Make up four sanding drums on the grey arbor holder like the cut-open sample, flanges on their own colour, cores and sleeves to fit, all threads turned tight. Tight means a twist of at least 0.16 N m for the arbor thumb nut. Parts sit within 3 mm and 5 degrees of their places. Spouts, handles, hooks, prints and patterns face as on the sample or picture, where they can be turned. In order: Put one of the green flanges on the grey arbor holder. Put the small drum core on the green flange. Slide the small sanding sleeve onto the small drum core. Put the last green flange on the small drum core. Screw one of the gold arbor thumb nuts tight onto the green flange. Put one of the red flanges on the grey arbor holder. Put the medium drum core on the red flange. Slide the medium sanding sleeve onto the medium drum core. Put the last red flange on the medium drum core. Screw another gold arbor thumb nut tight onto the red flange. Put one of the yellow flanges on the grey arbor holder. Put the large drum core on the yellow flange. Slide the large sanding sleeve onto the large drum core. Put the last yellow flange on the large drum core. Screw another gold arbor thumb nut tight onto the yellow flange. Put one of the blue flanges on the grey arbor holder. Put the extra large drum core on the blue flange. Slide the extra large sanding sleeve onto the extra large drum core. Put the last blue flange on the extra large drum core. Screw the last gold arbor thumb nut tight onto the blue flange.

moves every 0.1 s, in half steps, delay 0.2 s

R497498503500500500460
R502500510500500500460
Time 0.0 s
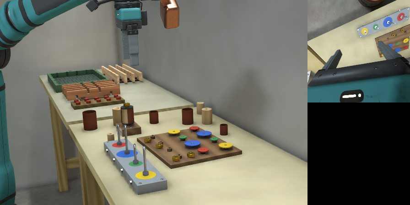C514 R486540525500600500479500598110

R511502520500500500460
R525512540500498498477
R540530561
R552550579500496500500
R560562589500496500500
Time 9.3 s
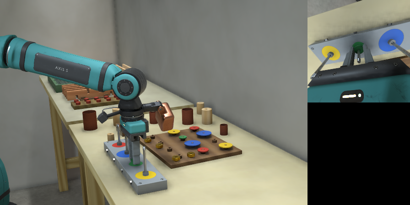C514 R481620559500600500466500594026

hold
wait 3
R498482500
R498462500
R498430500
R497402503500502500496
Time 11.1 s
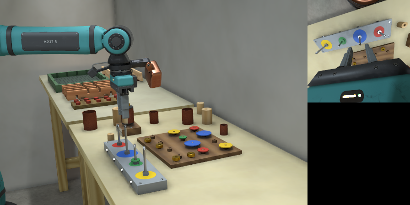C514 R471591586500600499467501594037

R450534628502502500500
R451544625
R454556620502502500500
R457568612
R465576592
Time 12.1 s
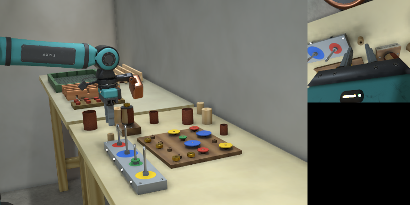C514 R456612628500600499469501595037

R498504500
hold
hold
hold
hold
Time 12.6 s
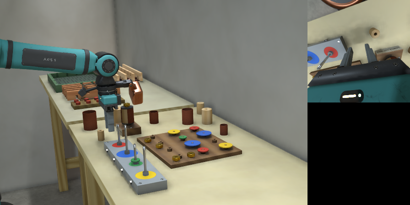C514 R455615628500600500469500595037

hold
R498494498
R498490498
R498484500
R498480500500498500500
R497474503500486500500
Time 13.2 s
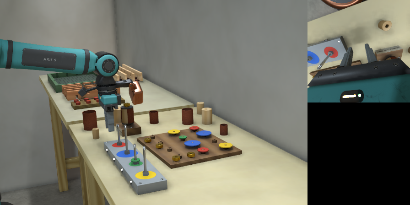C514 R455615628500600500469500595037

R493468506500472500500
R488464509500460500500
R483462514500454500500
R478468521500452500500
R473476528500452500500
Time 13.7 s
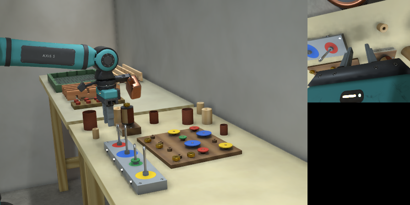C514 R454609629500600500454500589037

R466486534500450502500
R463492537500450502500
R459500539500450500500
R459506539500450500500
R461514539500450500500
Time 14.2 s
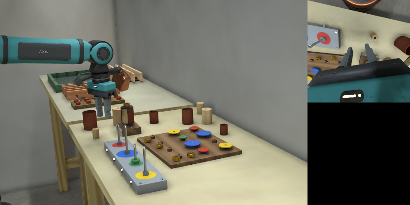C514 R448605636500600500426500567037

R465518536500450500500
R470522531500452500500
R474524524500456502500
R481526516500470502500
R486528511
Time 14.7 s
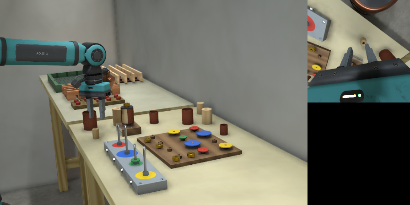C514 R441609643501600499407501537037

R491524508502494500500
R495520503
R496514501
R496510501
R498504500
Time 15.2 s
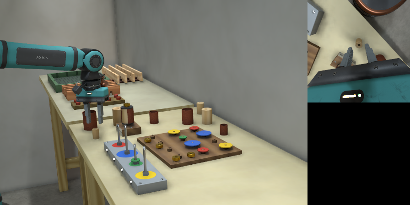C514 R439614645500600500404500527037

hold
hold
R500506498
R500518498
R500534498
R498544498
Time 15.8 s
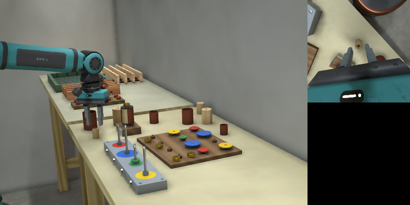C514 R439616646500600500404500527037

R498542498
R498532500
R498518500
hold
hold
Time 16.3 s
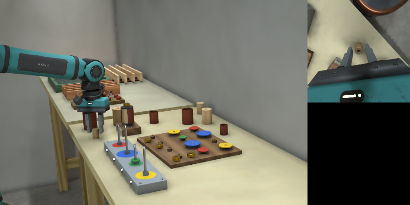C514 R439624645500600500404500527037

R498498498500500500463
hold
hold
hold
R500498500
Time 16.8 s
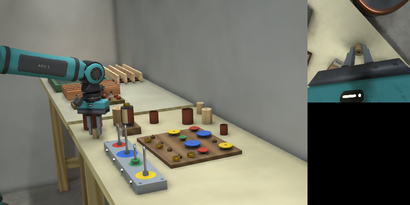C514 R439625645500600500404500527023

hold
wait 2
R498482498500502500500
R498460498
R498428498
R499406496500502500500
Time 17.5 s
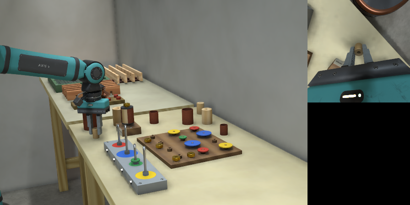C514 R439622645500600500404500528023

R511400475500504500500
R523408448
R539424416500506500500
R549438395
R554450382498506498500
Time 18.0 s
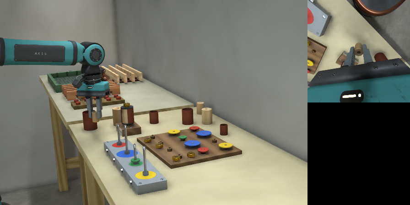C514 R443604639500600501405500530023

R557458377
R558462373498506498500
R560466372
R560468370498506500500
R560472370
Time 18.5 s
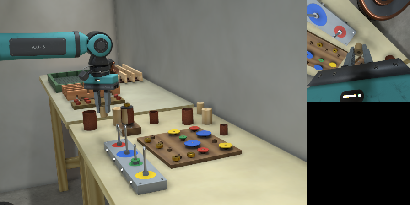C514 R455595614500600501406500533023

R560474370498504498500
R560476370498504498500
R562482370498506498500
R561488368496506501500
R561498368
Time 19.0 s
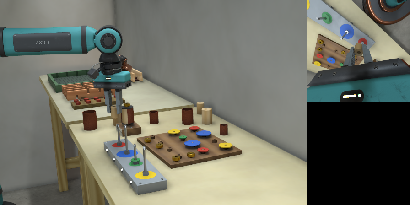C514 R468590588500600501407500536023

R560510370498504500500
R553530386498504500500
R541548407498504498500
R528552439498504498500
R513546466
